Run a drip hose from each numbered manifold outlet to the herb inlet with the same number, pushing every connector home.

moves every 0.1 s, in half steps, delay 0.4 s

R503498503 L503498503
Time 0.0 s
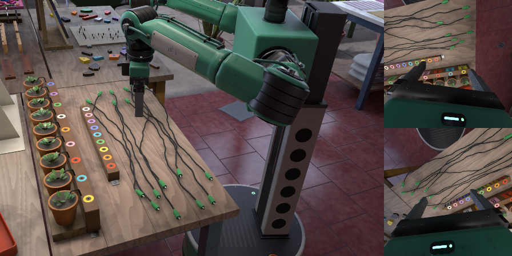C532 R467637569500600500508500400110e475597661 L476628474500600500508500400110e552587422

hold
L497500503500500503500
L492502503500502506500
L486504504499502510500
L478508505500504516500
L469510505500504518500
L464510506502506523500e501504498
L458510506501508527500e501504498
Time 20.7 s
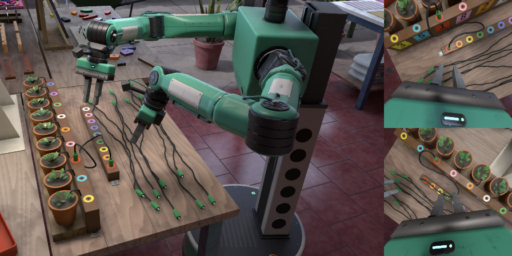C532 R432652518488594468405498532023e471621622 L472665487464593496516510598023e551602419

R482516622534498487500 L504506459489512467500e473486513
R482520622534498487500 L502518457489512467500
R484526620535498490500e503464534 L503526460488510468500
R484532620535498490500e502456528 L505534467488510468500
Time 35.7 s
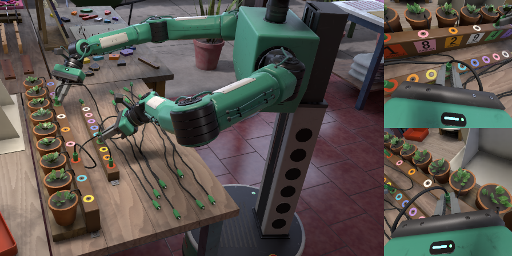C532 R391676559474565429406500534012e474638660 L439688519422563500500501600013e512616439

L502522501
L500524500
R503522497
hold
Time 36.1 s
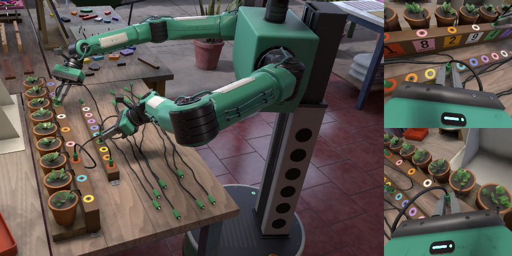C532 R391677559474565429406500535012e474638661 L440688520422562500501500600013e511616439

hold
R503526500505500497500 L504526501501500490500
R503532500 L504536501500500487500
R503536500 L504542501
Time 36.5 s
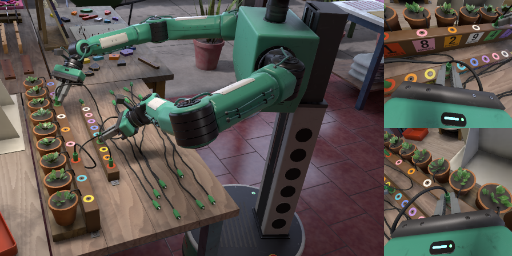C532 R391677559473565429406499535012e474638660 L439689520421561500500500600013e511618439

R503538500 L504546501500500487500
R503538500
R503538500508498494500
hold
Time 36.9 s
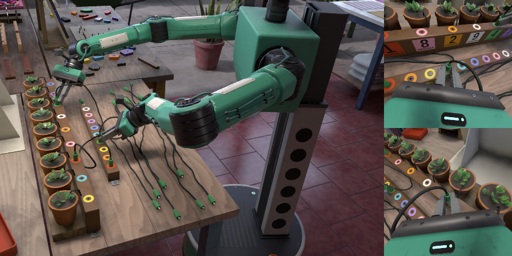C532 R391677559473565429406499535012e474638660 L439689520422562500500501600013e511618440

hold
R503518500504500495500 L503520503501502490500e496494502
R501502498500500497514 L503504503500502494514e497488503
R503498497 L503502503
